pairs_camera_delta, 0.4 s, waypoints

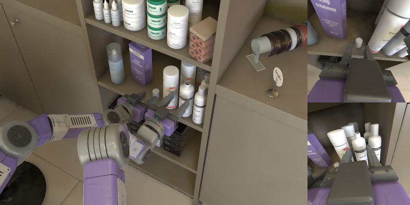R 80 -6 1212, 58 -64 51, 81 44 -38, 48. L -19 -16 1315, 54 -36 76, 82 43 -38, 37. Camera 1039, -2 -64 -77

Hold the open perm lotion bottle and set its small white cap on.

R: position x=+24 y=-26 z=+19 rotation rx=-0.2 ry=+0.0 rz=+0.0 | L: position x=+22 y=-15 z=+31 rotation rx=+0.0 ry=+0.0 rz=+0.1
